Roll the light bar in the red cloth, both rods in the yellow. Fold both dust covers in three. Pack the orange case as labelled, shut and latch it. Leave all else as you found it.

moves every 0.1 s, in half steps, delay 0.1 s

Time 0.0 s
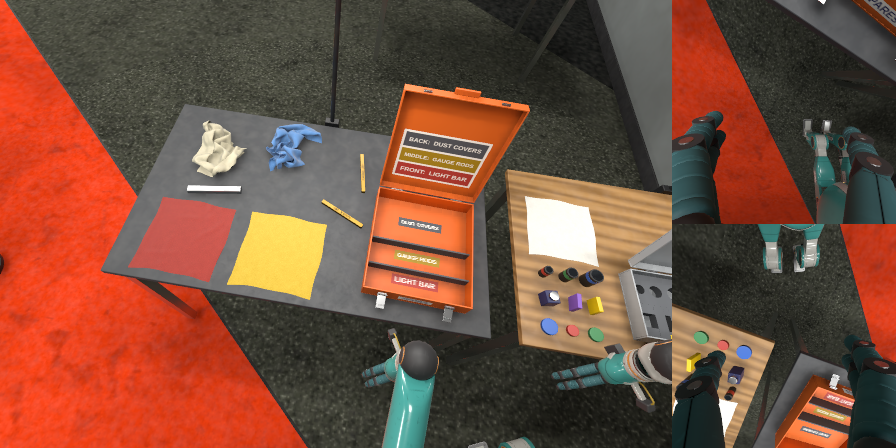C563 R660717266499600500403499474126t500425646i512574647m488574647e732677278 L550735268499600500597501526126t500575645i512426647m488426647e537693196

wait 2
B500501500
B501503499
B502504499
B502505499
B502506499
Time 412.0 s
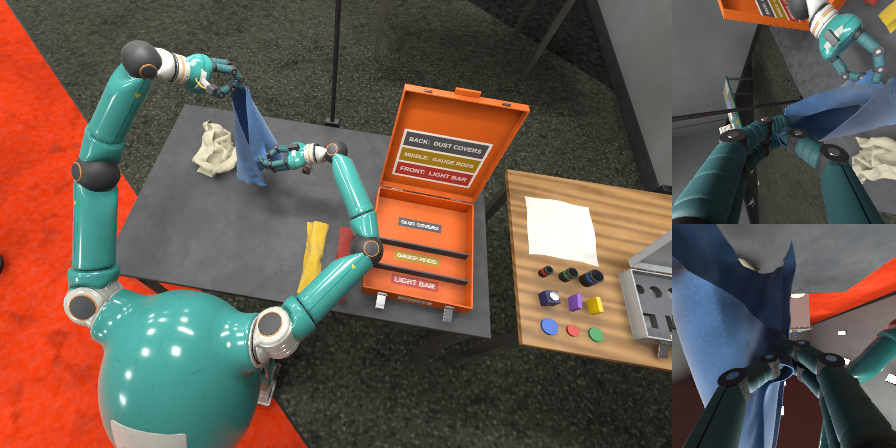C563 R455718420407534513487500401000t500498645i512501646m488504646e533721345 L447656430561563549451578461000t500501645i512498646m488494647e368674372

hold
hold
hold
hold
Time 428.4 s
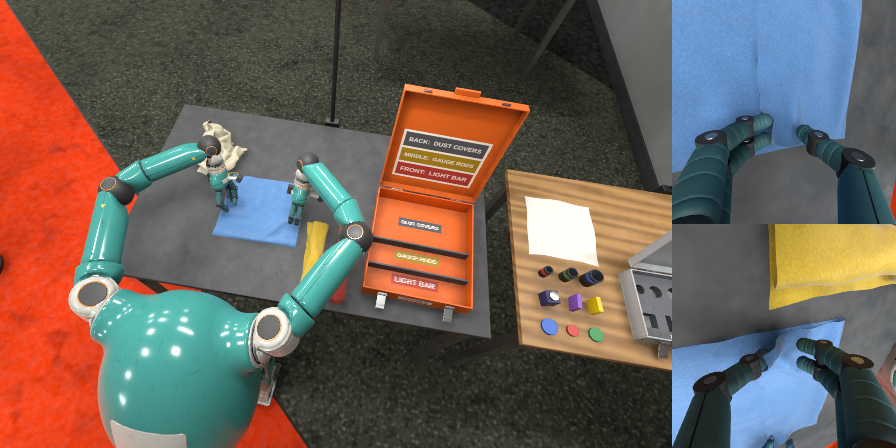C563 R477774399479593469490466407027t500478646i512521646m488521647e525716351 L418774409509593464478466408026t500522645i512479646m488479646e349724390

R501498521499502491500 L501498521502500511500
R499496526499500487500 L501498525503500512500
R500496523497500488500 L500498523503500512500
R499498514 L501498513
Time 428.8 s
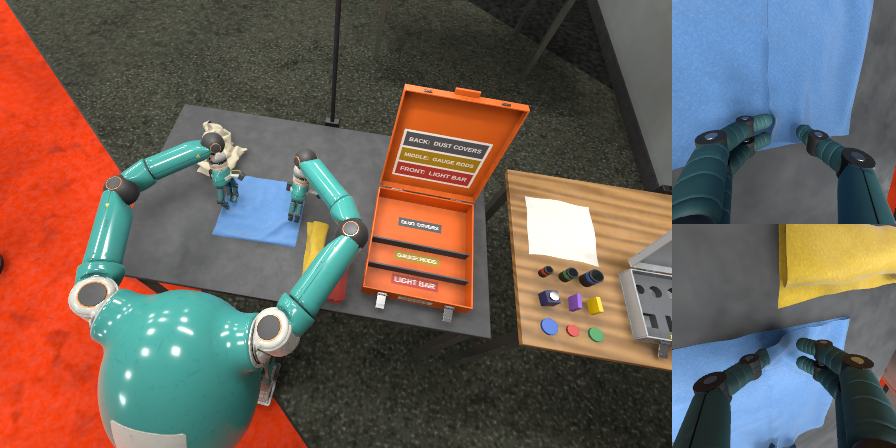C563 R477774402484593468487466407027t500478646i512521646m488521647e521716355 L418774413504594465480466408026t500522645i512479646m488479646e354723390

R500500504501500497500 L501498506
hold
L500500500
R500496500 L499498498
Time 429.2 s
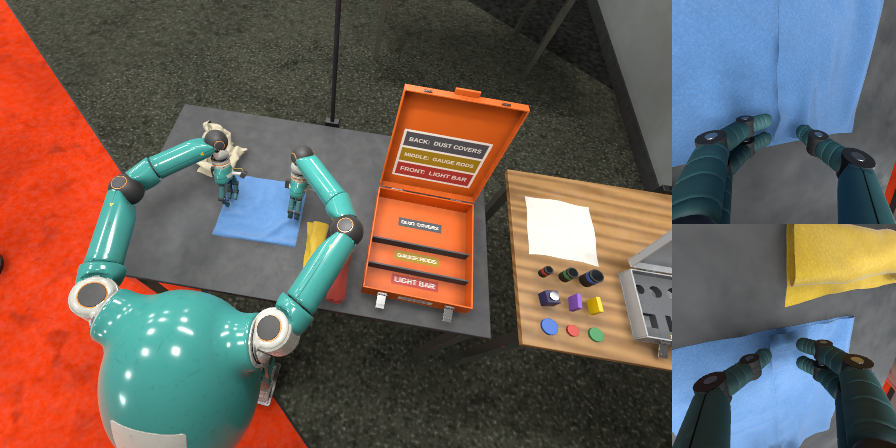C563 R477773404487594468486466407027t500478646i512521646m488521647e519715356 L418773415501594465481466408026t500522645i512479646m488479646e357722391

R500480500506500499500 L499482498504498500500
R499464498511500498500e509468488 L499464498511498498500
R499458494514500496500e516468481 L499456494513498499500
R497462488514500496500e520474479 L497460488513498499500
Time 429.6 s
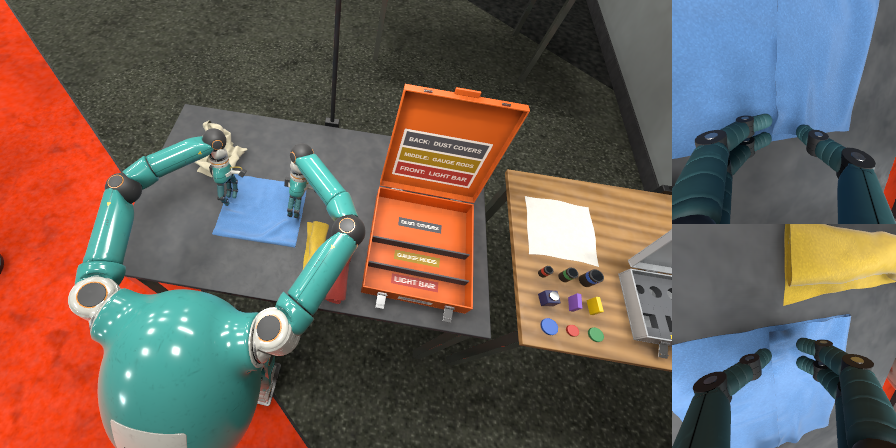C563 R477769404488595472486470406027t500478646i512521646m488521647e520712355 L418770415502595469482470406026t500522645i512479646m488479646e355720390

R495472477512502497500e523478477 L495470477513498499500
R495476468512502497500 L495474468512500497500
R494482459512500497500 L494482459512500497500
R492484456511500498500 L492486456512498497500
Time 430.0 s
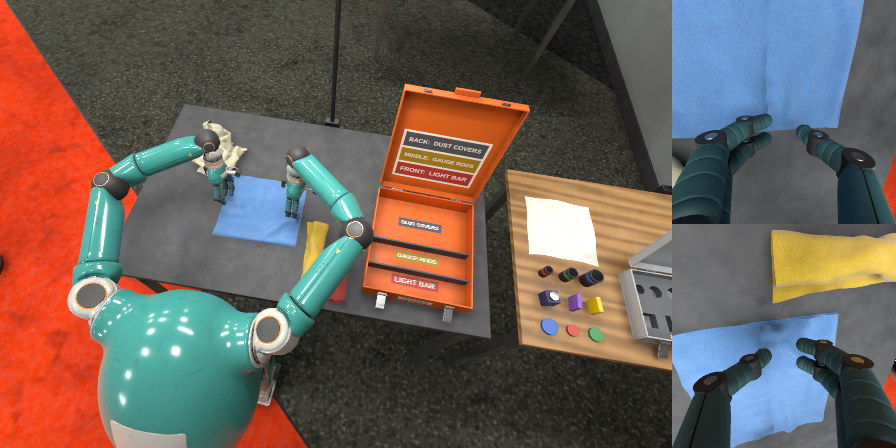C563 R476763400490598481484480403027t500478646i512521646m488521647e525707349 L417763410503598479482480404026t500522645i512479646m488479646e348715389

R493490453511502498500 L493490453511498498500
R494496455511502498500 L493494453511500498500e469486491
R494502455511500498500 L493502453511500498500e470484490
R494508455509500499500e522492470 L492508456509500499500e475492489
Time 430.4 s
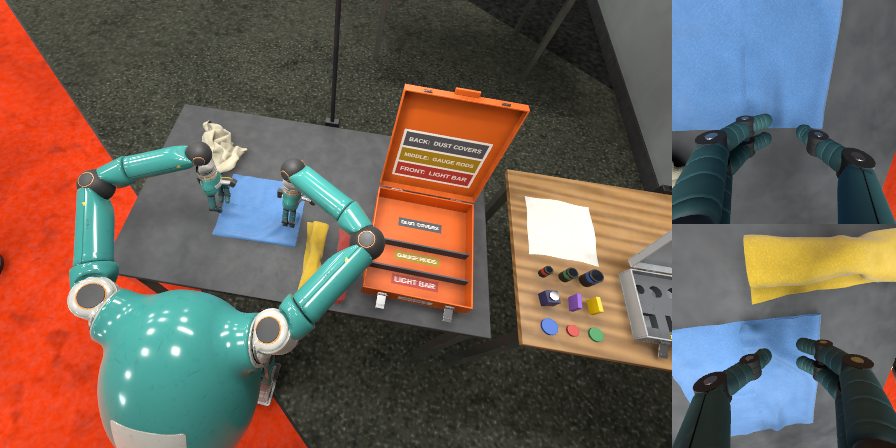C563 R475761391491599490484489402027t500478646i512521646m488521647e532705342 L415761401505599488483489402026t500522645i512479646m488479646e340712387

R494514455508502498500 L492512456506500499500
R492514456508502498500 L492512456508498498500
R491518454508500498500 L491518454509498499500
R493514457509500499500 L494516459509500499500
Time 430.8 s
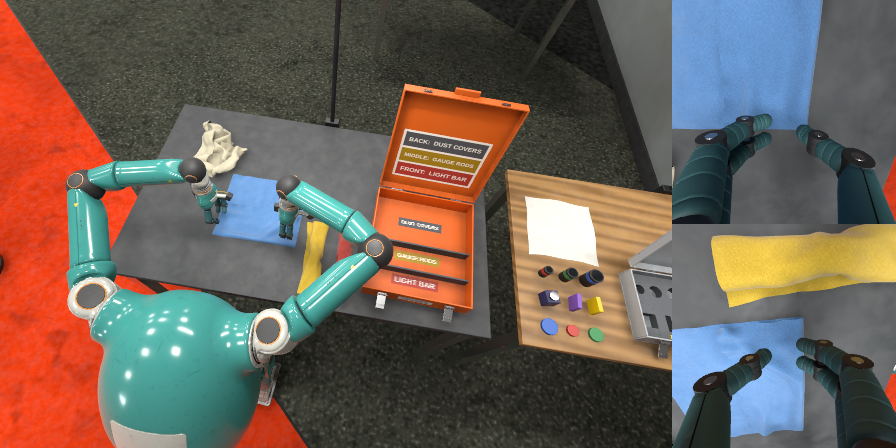C563 R473763381493600497483496402027t500478646i512521646m488521647e536704336 L413763391506600495483496402026t500522645i512479646m488479646e335711386

R496510474 L496510474
L499504491
R500502500500500500500
R500500500
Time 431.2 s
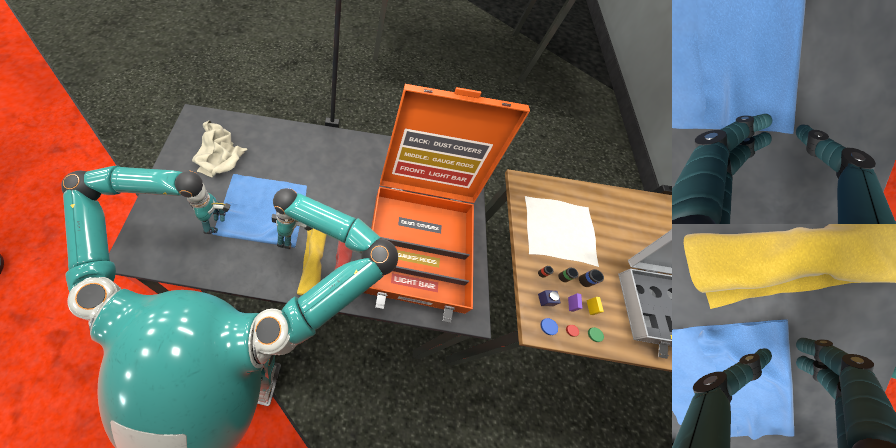C563 R472765375493600501483500401027t500478646i512521646m488521647e539704333 L413765385507600499483500401026t500522645i512479646m488479646e333711385

hold
hold
R499500503 L499500503
R500500504 L500500504 B499500500
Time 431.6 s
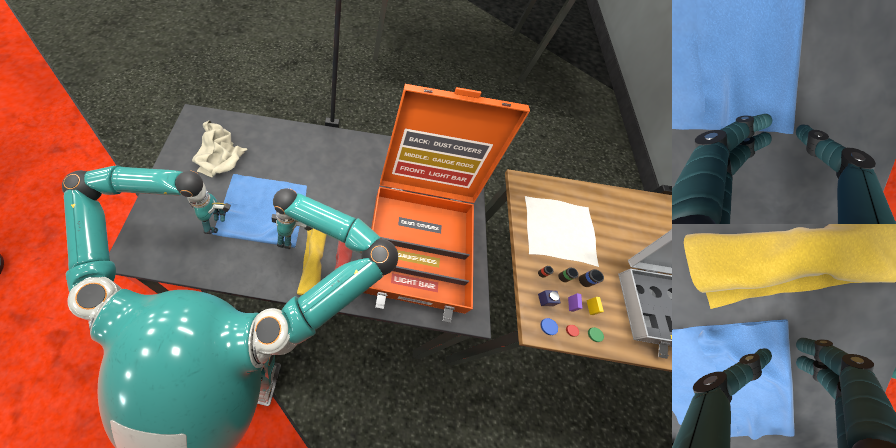C563 R472765375493600501483500401027t500478646i512521646m488521647e539704333 L413765385507600499483500401026t500522645i512479646m488479646e333711385

R500500507 L499500505 B497499500
R500500507 L500500507 B496499500
R501500509 L501498509 B495499500
R500500512 L500500512 B494499500
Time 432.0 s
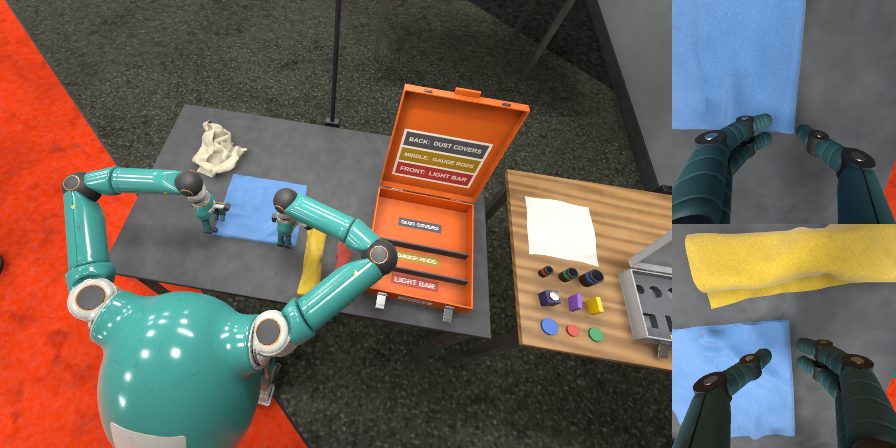C563 R472765375493600501483500401027t500478646i512521646m488521647e538704332 L413765385507600499483500401026t500522645i512479646m488479646e334712384

R499500514 L499500514 B493499500
R499500514 L500500516 B493499500
R500500516 L500500516 B492499500
R501500521 L500500519 B491498500
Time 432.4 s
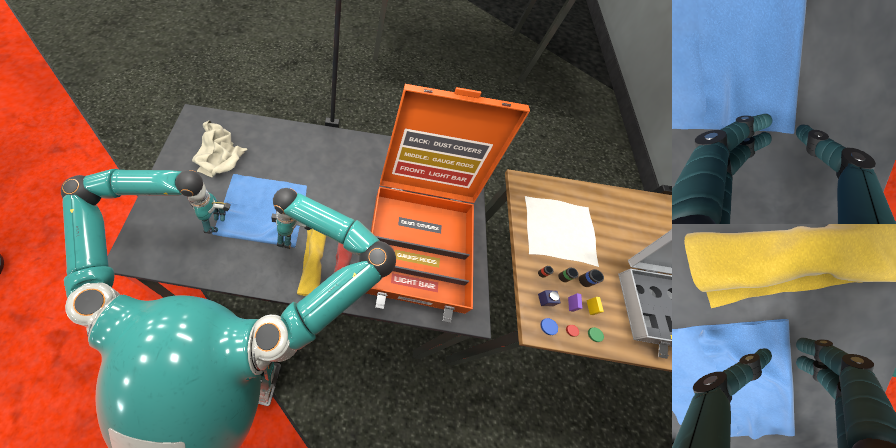C563 R472765375493600501483500401027t500478646i512521646m488521647e537704331 L413765386507600498483500401026t500522645i512479646m488479646e334712382

R499500522 L499500522 B489498500
R500500523e490494511 L500500523 B488498500
R500500523 L499500526 B488498501
R499498526 L499500526 B488498501
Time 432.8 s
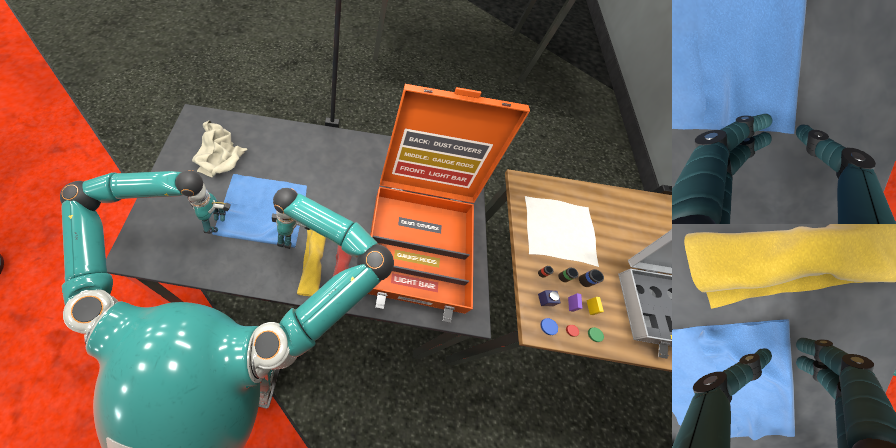C563 R472765376493600501483500401027t500478646i512521646m488521647e536704329 L413765386507600498483500401026t500522645i512479646m488479646e334713377

R499500529 L500500528 B487497500
R500500531 L499500529 B486497500
R501500529 L500500531 B485497500
R500500531 L500500531e505498501 B485498500
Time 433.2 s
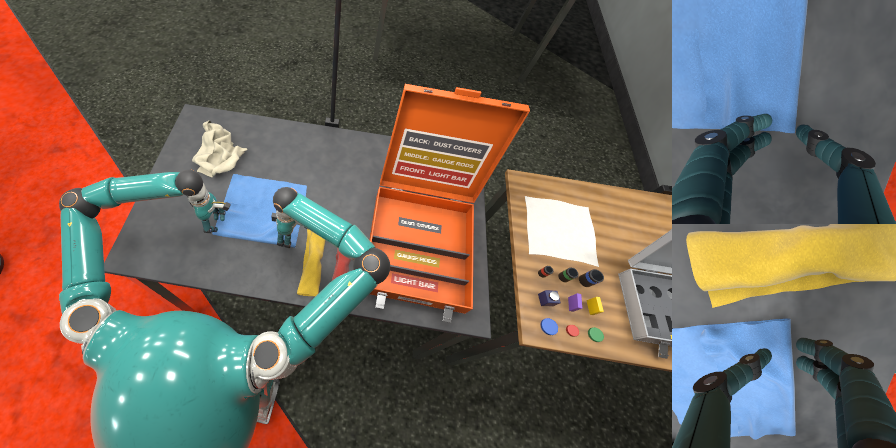C563 R472765376493600501483500401027t500478646i512521646m488521647e533705326 L413765386507600498483500401026t500522645i512479646m488479646e335713370

R499500533 L499500533e505498501 B484498500
R499500533 L499500533e505500501 B484497500
R499500533 L499502533e508500502 B483497500
R500500535 L502498534 B483497500
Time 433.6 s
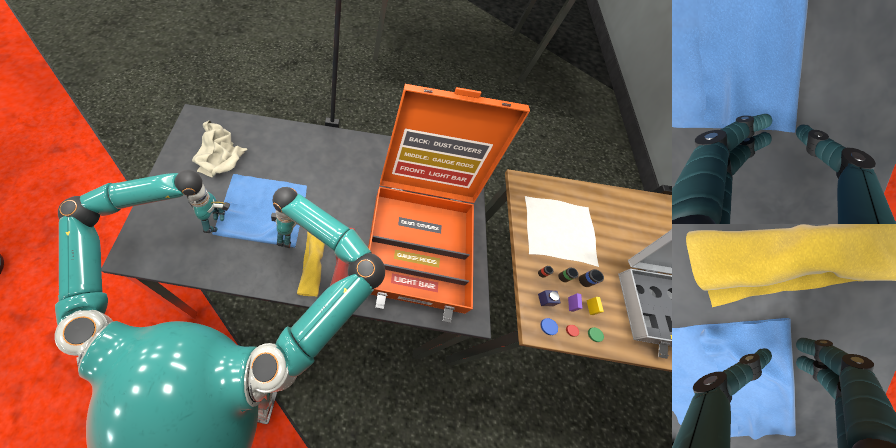C563 R472765376494600501483500401027t500478646i512521646m488521647e530705323 L412765386507600498483499401026t500522645i512479646m488479646e336713366

R500500535 L500498535 B483497501
R500500535500500500500 L498500536 B483497501
R500500535 L498502536 B483497500
R498500536 L500502535 B483497500
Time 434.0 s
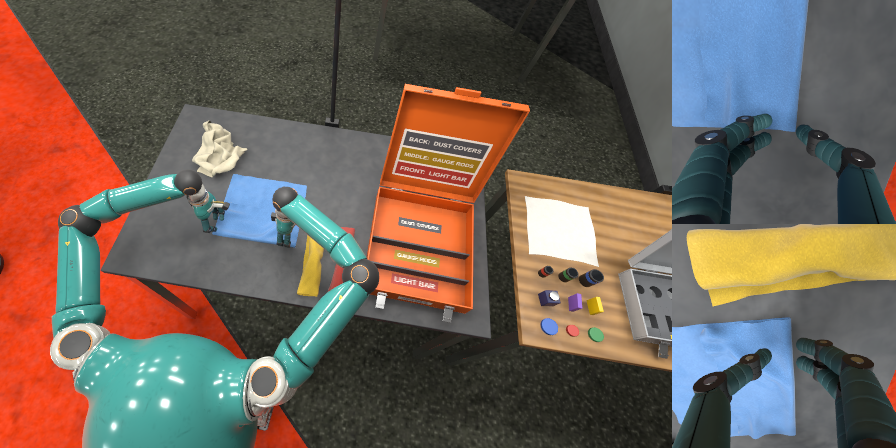C563 R472765376494600501483500401027t500478646i512521646m488521647e526707320 L412765386507600498484500401026t500522645i512479646m488479646e339713359

R498500536 L500500535 B483496500
R500500535 L500500535 B483496500
R500500535e479498515 L500500535 B483497500
R499500533 L499500533 B484497500
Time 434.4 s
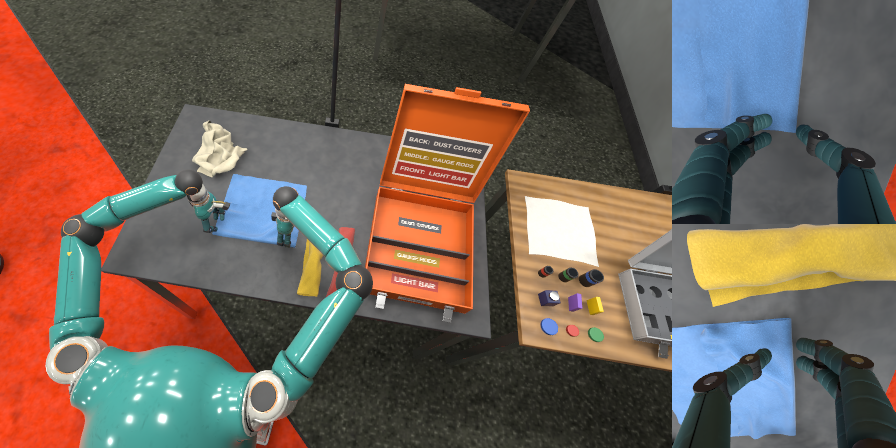C563 R472765376494600501483500401027t500478646i512521646m488521647e522708317 L413765386507600498483499401026t500522645i512479646m488479646e342714352

R497498534500500500500 L497500534 B484497500
R499500533 L499500533 B484497501
R501502532 L501502532 B484498501
R500500531 L500500531 B485498500
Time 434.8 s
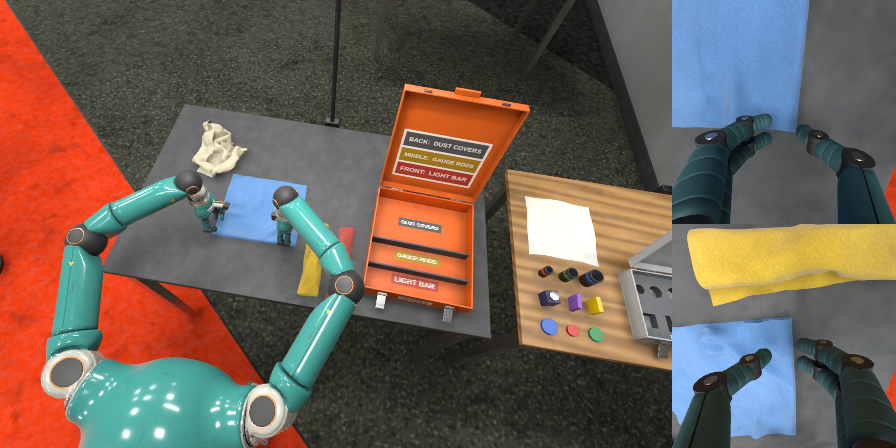C563 R472765377494600501483500401027t500478646i512521646m488521647e515709313 L412765387507600499484500401026t500522645i512479646m488479646e347715344

R499500529 L499500529 B486497500
R500500528501500502500 L499500529 B486497500
R500502528 L502502527 B487498500
R499500526 L501500525 B487498500
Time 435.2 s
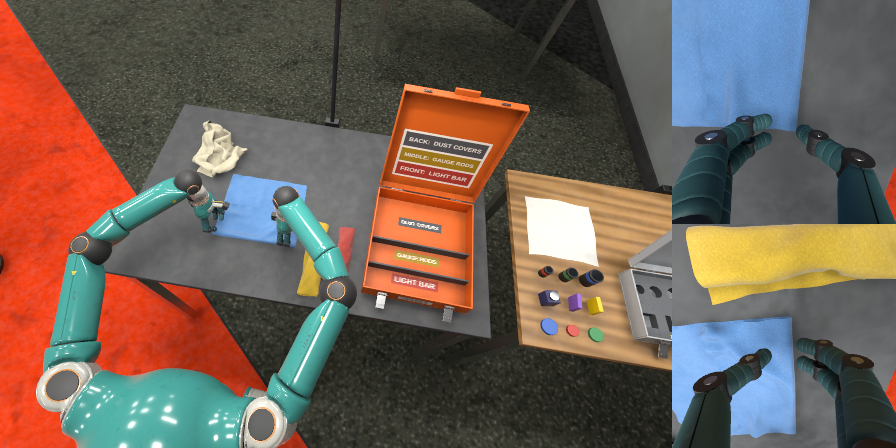C563 R472765377493600501483500401027t500478646i512521646m488521647e512710311 L412765387507600498484500401026t500522645i512479646m488479646e351715340

R498500524 L498500524 B488498500
R500500523 L499500522 B489498500
R501500521 L501500521 B490498500
R498500520 L500500519 B491498500
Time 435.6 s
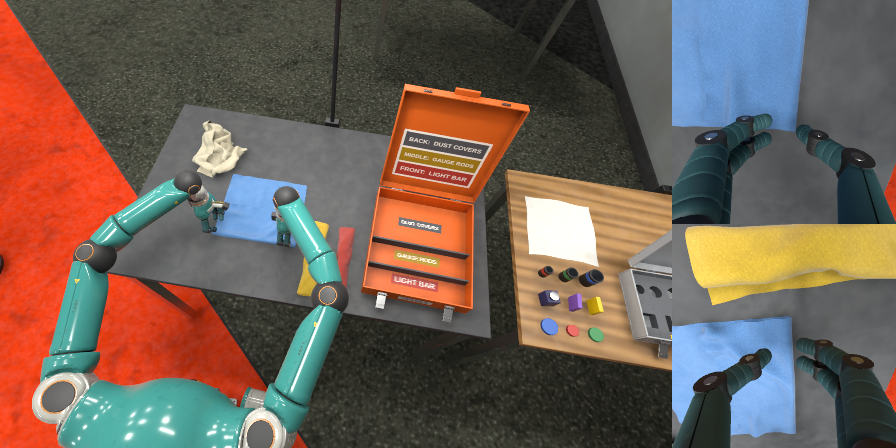C563 R472765377493600501483500401027t500478646i512521646m488521647e507711308 L412765387507600499484500401026t500522645i512479646m488479646e355716335

R500500519 L499500517 B492498500
R499500514 L500500516 B493499500
R500500512 L501502513 B494499500
R500500512 L500500512 B495499500
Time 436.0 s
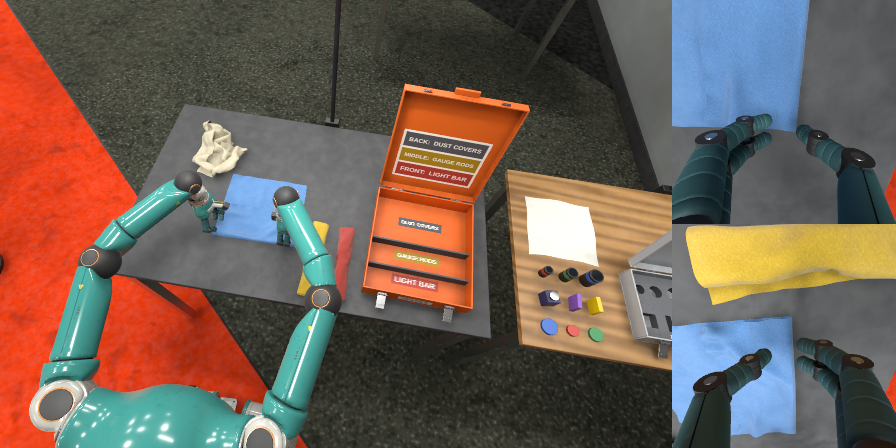C563 R472765377493600501483500401027t500478646i512521646m488521647e502712306 L412765387507600499484500401026t500522645i512479646m488479646e360716331

R499500510 L501500509 B496499501
R500500507 L501500506 B497500500
L498502504 B497500500
hold
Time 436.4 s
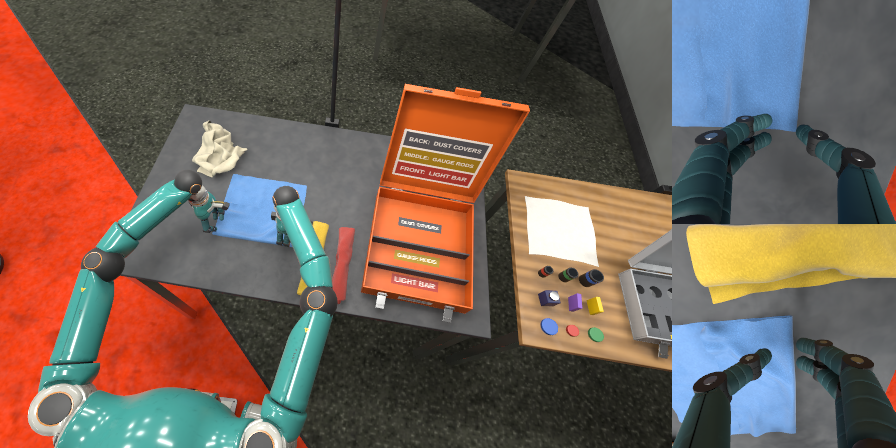C563 R472765377493600501483500401027t500478646i512521646m488521647e500712306 L412765387506600499484500401026t500522645i512479646m488479646e361716330

R500500500 L498500501
hold
R501502502
hold
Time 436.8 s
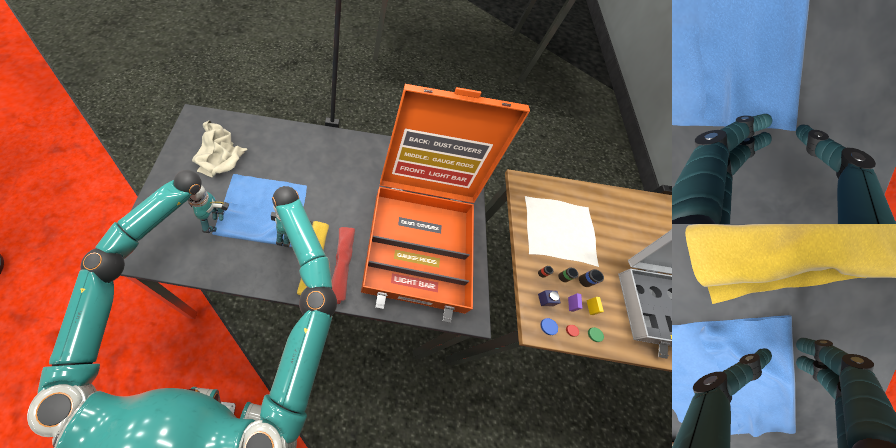C563 R471765377493600501484500401027t500478646i512521646m488521647e500712305 L412765387506600499484500401026t500522645i512479646m488479646e361716329

hold
R500514507499500498500 L504514502501500502500
R501528513500500496500 L509528506500500504500
R501536518499500494500 L511536507500502507500
R501534518499502494500 L513534506501502506500
